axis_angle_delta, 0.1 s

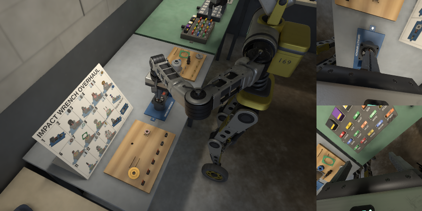R 329 -431 189, 0 0 -100, -50 -87 0, 110. L 411 307 123, 0 0 -100, 100 0 0, 2. Base. Camera 131 927 911, 25 -56 -79, -91 -41 0

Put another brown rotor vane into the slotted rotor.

right position: 0.0 0.0 0.0
left position: 0.0 0.0 -0.6; rotation: 0.17 0.01 0.99 0.2; gripper: 0.0
base: 0.0 0.0 0.0
